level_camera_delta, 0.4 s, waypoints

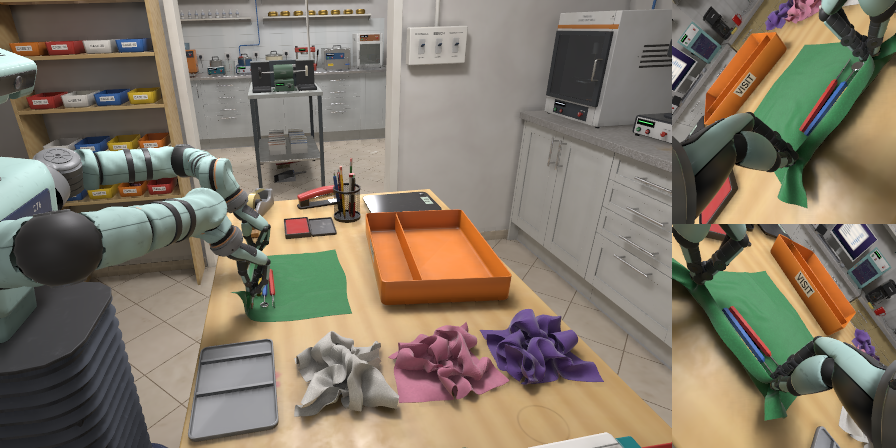R -188 492 771, -14 99 -2, 94 14 30, 0, tips 12 36 105, 18 42 106, 2 40 107. L -210 493 937, -14 99 -1, -99 -14 4, 0, tips 11 -38 104, 18 -37 104, 3 -39 105. Base. Camera 1448, -1 41 91, 100 3 0

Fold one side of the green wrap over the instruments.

R501499500500500501500t503526488i497483491m503489494 L501499500t505476488i497514492m502509495 B500500500
